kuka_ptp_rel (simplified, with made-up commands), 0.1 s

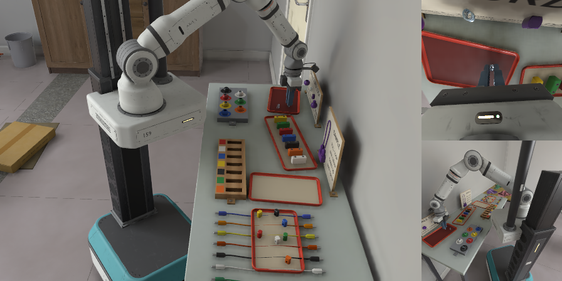R joints -80 55 86 0 40 18, 169 600 28, 0 0 -100, 88 -47 0, 8. Torso joints 522. Base. Camera 1222 -523 846, -68 47 -56, 57 82 0

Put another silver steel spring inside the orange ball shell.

PTP_REL {A1 0.00, A2 -0.46, A3 0.12, A4 0.00, A5 0.35, A6 0.00}
GRIP(7.5)
